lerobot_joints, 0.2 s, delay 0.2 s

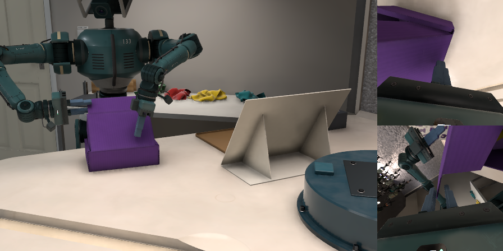R joints 98 53 -130 93 -154 -62 159, 455 -128 199, -3 100 2, -32 1 -95, 22. L joints 99 12 -114 61 122 -65 -48, 577 27 120, 0 -27 -96, 100 2 0, 0. Torso joints 433. Base. Camera 2005 -180 542, -93 25 -27, 26 96 -1
{"right_j1.pos": 97.9, "right_j2.pos": 53.0, "right_j3.pos": -130.5, "right_j4.pos": 92.5, "right_j5.pos": -153.6, "right_j6.pos": -62.3, "right_j7.pos": 158.6, "right_grip.pos": 20, "left_j1.pos": 99.3, "left_j2.pos": 11.7, "left_j3.pos": -114.3, "left_j4.pos": 60.6, "left_j5.pos": 121.5, "left_j6.pos": -64.8, "left_j7.pos": -48.4, "left_grip.pos": 0, "t1.pos": 432.8, "forward.pos": 0.0, "left.pos": 0.0, "turn_left.pos": 0.0}

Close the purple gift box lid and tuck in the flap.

{"right_j1.pos": 97.9, "right_j2.pos": 52.4, "right_j3.pos": -130.3, "right_j4.pos": 92.1, "right_j5.pos": -153.5, "right_j6.pos": -62.6, "right_j7.pos": 158.8, "right_grip.pos": 0, "left_j1.pos": 97.3, "left_j2.pos": 11.2, "left_j3.pos": -114.2, "left_j4.pos": 58.9, "left_j5.pos": 120.6, "left_j6.pos": -63.9, "left_j7.pos": -49.2, "left_grip.pos": 0, "t1.pos": 432.8, "forward.pos": 0.1, "left.pos": 0.1, "turn_left.pos": 0.0}
